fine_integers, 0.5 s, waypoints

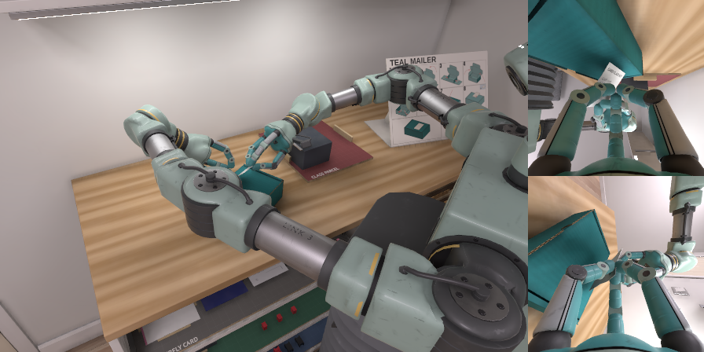R 546 -42 137, 11 95 -28, 67 14 73, 0, tips 0 -10 146, 4 2 146, -7 2 146. L 600 -2 120, -33 -65 -68, 92 -8 -37, 4, tips 0 10 147, 9 -5 147, -9 -5 147. Base. Camera 117 521 650, 45 -65 -62, -81 -59 3
54627,-4249,13730,-9054,-20805,-16171,0,0,-1021,14553,435,182,14620,-686,223,14591,60005,-239,12031,18395,19633,-11254,426,0,990,14668,890,-505,14668,-887,-516,14700,0,0,0

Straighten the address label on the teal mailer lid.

54456,-4141,12216,-9293,-20572,-15659,0,0,-361,14202,-747,-376,13862,472,-255,13918,59581,-947,10850,18398,19635,-11251,397,0,982,14668,864,-536,14672,-888,-492,14714,11,-65,5
